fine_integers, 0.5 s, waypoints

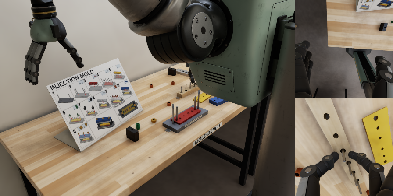R 585 -528 56, -8 3 -100, -95 30 8, 18, tips 0 -19 145, 23 103 129, 0 17 147, -23 103 129. L 439 349 413, 0 0 -100, 0 -100 0, 126, tips 0 76 145, 23 -74 147, 0 -74 147, -23 -74 147. Base. Camera -246 626 655, 66 -60 -45, -69 -72 -4
58477,-52802,5562,18321,-24932,-1113,1806,0,-1899,14492,2303,10276,12879,0,1677,14655,-2303,10281,12876,43858,34860,41299,31414,8,-32,12610,0,7574,14486,2303,-7408,14653,0,-7408,14653,-2303,-7408,14653,0,0,0

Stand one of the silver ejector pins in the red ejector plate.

58445,-52802,5588,18319,-24935,-1116,432,0,-1160,14492,2303,10264,12850,0,921,14662,-2303,10222,12894,43850,34843,41309,31404,10,-24,12610,0,7575,14486,2303,-7410,14652,0,-7410,14652,-2303,-7410,14652,1,4,-2
